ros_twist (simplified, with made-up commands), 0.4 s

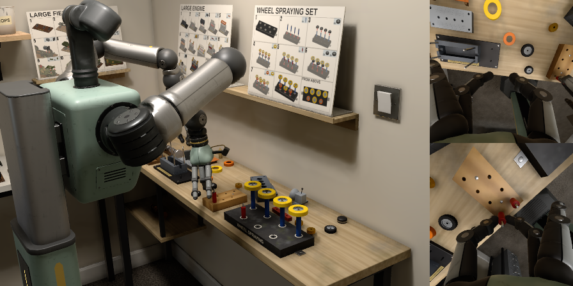R 450 76 73, 8 -10 -99, -71 -71 1, 8, tips 0 -13 144, 23 90 140, 0 13 146, -23 89 140. L 500 295 172, 13 1 -99, 0 -100 -1, 28, tips 0 23 145, 23 -102 130, 0 -22 147, -23 -102 129. Base. Camera -371 -1229 718, 52 80 -31, 83 -56 -5

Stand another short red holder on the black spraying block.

right_twist: {linear: {x: 0.001, y: -0.041, z: 0.150}, angular: {x: 0.00, y: 0.00, z: 0.08}}
right_gripper: {position: 0.000}
right_thumb: {thumb_x: 0.000, thumb_y: 0.000, thumb_z: 0.000}
right_index: {index_x: 0.000, index_y: -0.010, index_z: 0.006}
right_middle: {middle_x: 0.000, middle_y: 0.000, middle_z: 0.000}
right_ring: {ring_x: 0.000, ring_y: 0.000, ring_z: 0.000}
left_twist: {linear: {x: 0.000, y: 0.000, z: 0.000}, angular: {x: 0.00, y: 0.00, z: 0.00}}
left_gripper: {position: 0.028}
left_thumb: {thumb_x: 0.000, thumb_y: 0.000, thumb_z: 0.000}
left_index: {index_x: 0.000, index_y: 0.000, index_z: 0.000}
left_middle: {middle_x: 0.000, middle_y: 0.000, middle_z: 0.000}
left_ring: {ring_x: 0.000, ring_y: 0.000, ring_z: 0.000}
cmd_vel: {linear: {x: 0.000, y: 0.000}, angular: {z: 0.000}}
